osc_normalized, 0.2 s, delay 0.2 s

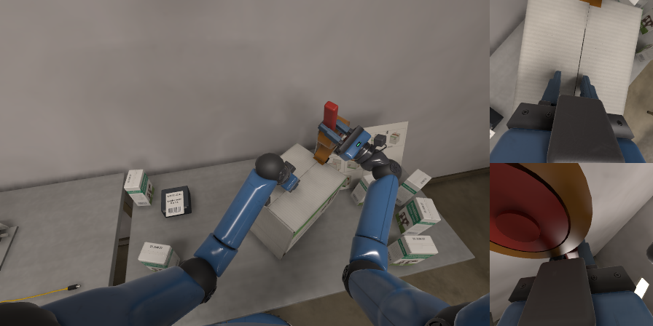R 635 -249 503, 59 75 31, -63 67 -40, 26. L 543 -150 321, 37 -38 -84, -72 -69 0, 40. Base. Head 0 52. Camera 105 0 975, 62 0 -78, 0 -100 0

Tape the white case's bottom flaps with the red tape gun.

[-0.122, 0.129, -0.036, -0.091, -0.087, -0.004, 1.00, 0.006, 0.000, 0.075, -0.002, -0.013, -0.028, 1.00, 0.000, 0.000, 0.000, 0.000, 0.000]
